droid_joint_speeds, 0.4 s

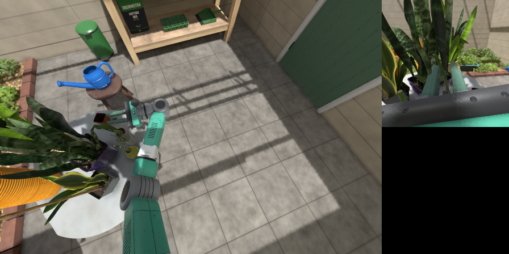R joints 133 -43 -116 62 55 -114 75, 471 366 821, -31 95 7, 93 28 21, 21. Torso joints 116. Camera 256 3 1324, 36 2 -93, 5 -100 0

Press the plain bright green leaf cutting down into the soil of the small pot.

[0.00, 0.00, 0.00, 0.00, 0.00, 0.00, 0.00, 0.81, -0.087]
